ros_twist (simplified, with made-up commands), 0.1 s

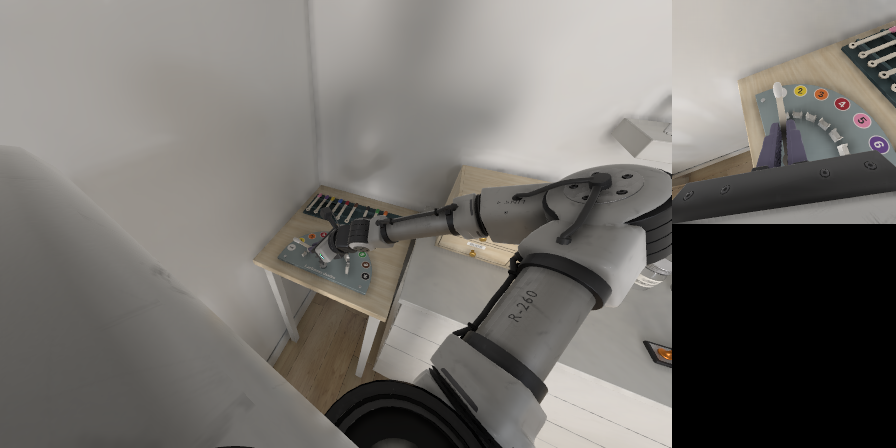R 567 358 881, 0 72 -70, 100 0 1, 9. Camera 238 47 1418, 59 41 -70, 57 -82 0

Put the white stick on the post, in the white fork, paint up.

twist: {linear: {x: 0.005, y: -0.001, z: -0.023}, angular: {x: 0.00, y: 0.00, z: 0.00}}
gripper: {position: 0.000}
